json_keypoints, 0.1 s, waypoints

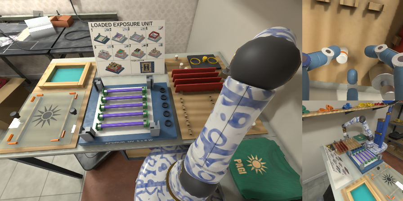R 394 -294 66, 0 2 -100, 93 -37 -1, 43, tips 0 -30 146, 25 15 147, -26 15 147. Base. Head -5 53. Camera 14 144 579, 60 -5 -80, -9 -100 0
{"arm": {"points": [394.8, -296.9, 185.8, 365.0, -282.5, 66.1, 423.9, -306.2, 65.4], "thumb": [0.0, -29.9, 146.5], "index": [25.5, 14.9, 146.7], "middle": [-26.0, 14.6, 146.6]}, "base": [0.0, 0.0, 0.000], "head": [-0.086, 0.926]}

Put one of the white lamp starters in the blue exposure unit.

{"arm": {"points": [391.6, -316.2, 183.9, 361.6, -301.4, 64.4, 420.1, -325.7, 63.5], "thumb": [0.0, -30.3, 146.7], "index": [26.5, 16.1, 146.9], "middle": [-26.5, 14.6, 146.7]}, "base": [0.1, -0.8, -0.001], "head": [-0.088, 0.926]}
